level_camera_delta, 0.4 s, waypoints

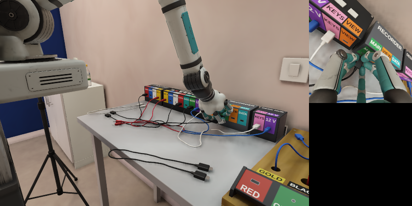R 271 287 738, 54 70 47, 47 21 -85, 22, tips 0 -18 144, 15 -5 142, 10 13 142, -9 20 144, -17 -11 144. Base. Camera 350, -1 29 96, 100 3 0

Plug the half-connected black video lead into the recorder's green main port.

R506499506499499500485t500499500i500500500m500500500r499493498l504507497 B500500500
